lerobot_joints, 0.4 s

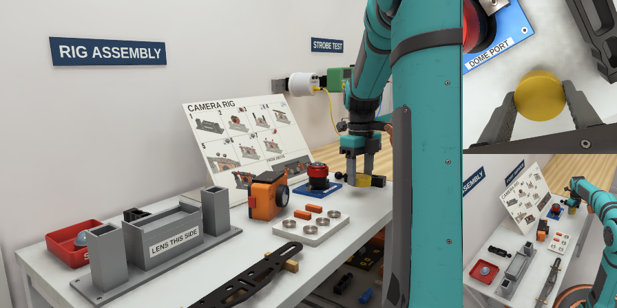R joints 51 7 107 0 66 136, 458 -499 43, 0 0 -100, -13 -99 0, 55. Camera -36 334 323, 76 -61 -21, -63 -77 -5
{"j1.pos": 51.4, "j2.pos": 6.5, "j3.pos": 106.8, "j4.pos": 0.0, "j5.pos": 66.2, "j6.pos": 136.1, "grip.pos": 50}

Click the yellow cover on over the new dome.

{"j1.pos": 46.9, "j2.pos": 6.1, "j3.pos": 99.4, "j4.pos": 0.0, "j5.pos": 74.2, "j6.pos": 129.3, "grip.pos": 41}
